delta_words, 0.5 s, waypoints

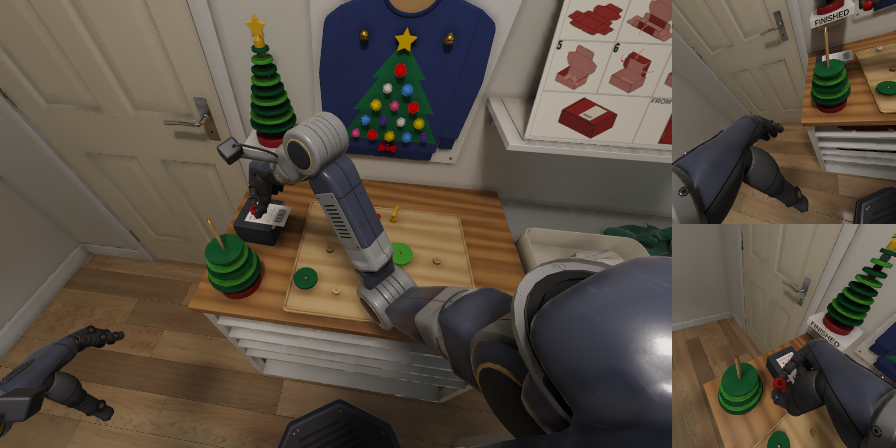R -160 397 378, -35 92 -17, -43 0 90, 9, tips 15 29 124, 15 60 126, 7 45 65, -10 41 57, -22 41 52. L -363 489 99, 24 97 9, 37 0 -93, 96, tips 15 12 123, 21 -106 124, 4 -106 125, -13 -107 122, -28 -104 102. Base. Head -22 50. Camera 656, 0 77 64, 100 0 0

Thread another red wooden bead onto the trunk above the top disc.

R left 59 up 12 near 16 ccw 2 close 9t501508498i501493498m500499500r500500500l501499500 L right 0
